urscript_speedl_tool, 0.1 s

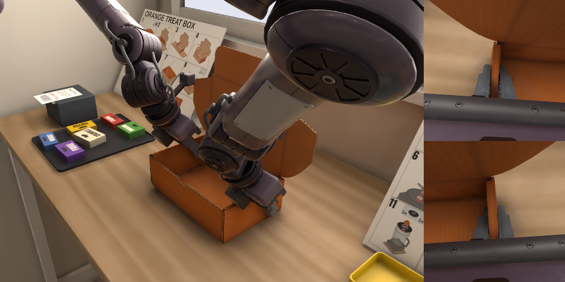R 105 446 578, 41 84 36, 65 1 -76, 9. L -40 419 748, 42 84 35, 64 0 -76, 11. Base. Camera 471, 0 47 88, 100 0 0

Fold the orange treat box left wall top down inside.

speedl(in_tool([0.000, 0.000, 0.000, 0.00, 0.00, 0.00]), a=5) # right
rq_move(237) # right
speedl(in_tool([0.000, 0.000, 0.000, 0.00, 0.00, 0.00]), a=5) # left
rq_move(235) # left
set_base([0.000, 0.000, 0.00])
